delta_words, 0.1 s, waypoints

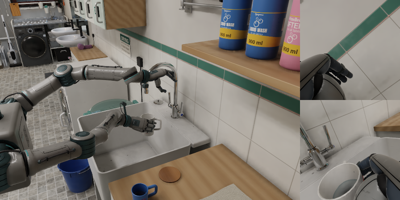R -31 712 1169, 39 54 75, 89 1 -46, 70, tips 14 5 123, 21 91 122, 4 89 123, -13 86 119, -28 86 105. L 87 463 1118, 56 78 28, -70 62 -35, 60, tips 15 -10 122, 21 -85 123, 4 -85 123, -12 -86 120, -27 -87 105. Camera 1593, -1 44 90, 100 3 0

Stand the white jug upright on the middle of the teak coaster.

R up 35 tipaway 0 close 14t502532494i500482501m500491499r500496500 L up 34 open 1t500500500i500500500m500500500r500500500
